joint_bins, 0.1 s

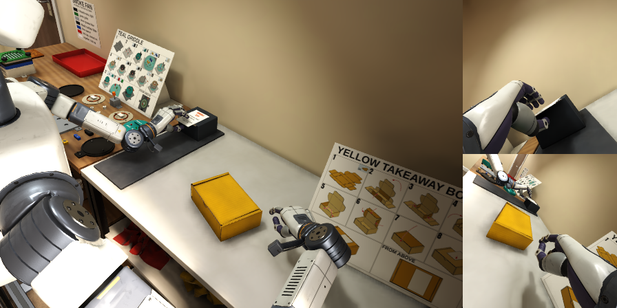R joints 35 50 -35 90 103 -58 -56, 568 -222 887, 13 32 -94, 37 86 34, 0, tips 33 78 94, 29 110 121, 5 40 64, -10 38 59, -22 38 55. L joints 36 65 -74 97 -60 -60 132, 619 409 887, 86 18 -47, -46 -10 -88, 29, tips 15 -25 124, 21 -69 125, 4 -69 125, -13 -70 122, -28 -72 109. Torso joints 683. Base. Camera 72 -609 1575, 50 64 -59, 81 -58 6

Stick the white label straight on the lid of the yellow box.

128 128 128 128 128 128 128 1 128 128 128 128 128 128 128 128 128 128 128 128 128 128 128 128 128 128 128 128 128 128 56 128 128 128 128 128 128 128 128 128 128 128 128 128 128 128 128 128 128 128
